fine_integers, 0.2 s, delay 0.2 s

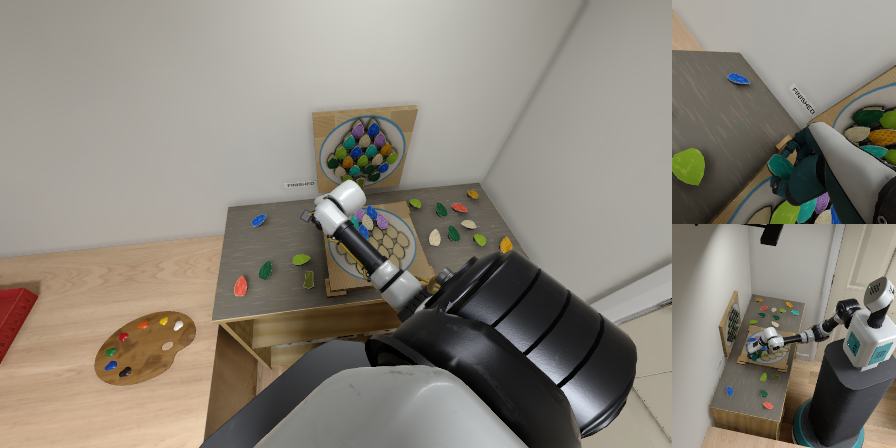R 469 -363 80, -3 0 -100, 98 -21 -3, 16, tips 15 26 124, 15 71 125, 7 44 67, -10 42 60, -22 40 54. Base. Head -40 52. Camera 48 -53 746, 47 -39 -79, -64 -77 0
46903,-36333,8027,-24304,-19608,273,1628,1516,2644,12407,1520,7110,12523,650,4435,6726,-1027,4168,5993,-2173,4048,5443,0,0,0,-6994,9067

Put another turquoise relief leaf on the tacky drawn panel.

43148,-40585,8038,-18331,-25267,379,117,1530,3039,12325,1560,6700,12452,652,4438,6721,-1044,4188,5971,-2138,4045,5437,3,-1,1,-6983,9058
